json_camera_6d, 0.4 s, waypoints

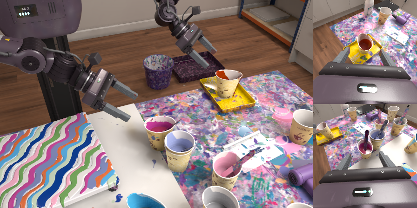R -75 5 813, 84 49 24, -16 63 -76, 85. L 183 -163 1017, 73 67 14, -40 59 -70, 92. Camera 669, 0 -77 -64
{"right": {"position": [-0.075, 0.005, 0.813], "rotation": [0.522, -0.594, -0.611, -0.162, 0.635, -0.755], "gripper": 0.085}, "left": {"position": [0.183, -0.163, 1.017], "rotation": [0.555, -0.456, -0.696, -0.402, 0.585, -0.704], "gripper": 0.092}}

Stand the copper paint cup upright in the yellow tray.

{"done": true}
